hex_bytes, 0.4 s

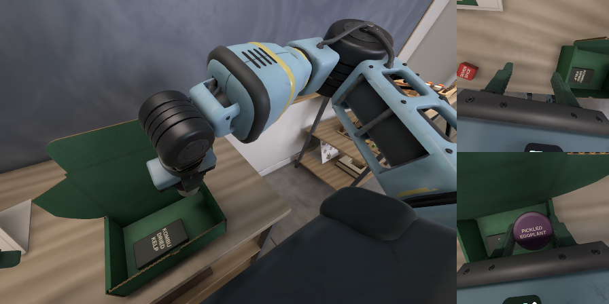R -100 301 222, -18 93 31, 85 -1 53, 59. L -360 274 39, 0 96 28, 87 -14 46, 69. Base. Camera 431, 0 68 74, 100 0 0

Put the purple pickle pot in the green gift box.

81F6EB8A08058038088D78008008008008008005F5800800800
